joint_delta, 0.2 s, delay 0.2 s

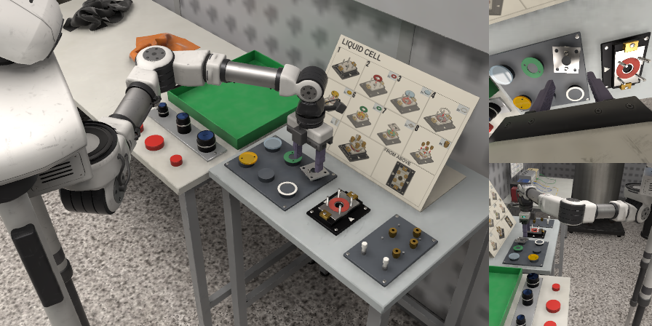R joints -56 97 92 97 83 87 124, 764 70 78, 0 0 -100, 27 -96 0, 62. Torso joints 591. Base. Camera 188 -878 1006, 30 70 -64, 91 -42 -4

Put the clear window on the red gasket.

R406496501470503503629500 B500500500
